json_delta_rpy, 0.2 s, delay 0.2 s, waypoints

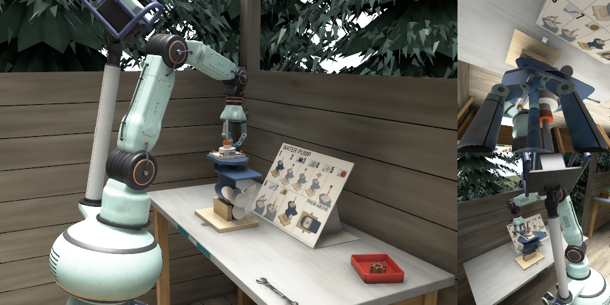R 382 132 998, -10 -8 -99, -11 -99 9, 2, tips 0 -6 143, 12 -2 144, -8 5 144. Base. Camera -430 -1376 1313, 46 87 -20, 88 -47 0

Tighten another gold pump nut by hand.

{"arm": {"position": {"x": 1.7, "y": -2.4, "z": -2.7}, "rotation": {"roll": -2.0, "pitch": -3.1, "yaw": -26.6}, "grip": 0.00, "thumb": {"thumb_x": 0.0, "thumb_y": 2.7, "thumb_z": -1.0}, "index": {"index_x": -13.2, "index_y": 0.3, "index_z": -5.9}, "middle": {"middle_x": 8.6, "middle_y": -5.0, "middle_z": -5.5}}, "base": {"forward": -0.2, "left": 0.1, "turn_left": 0.0}}
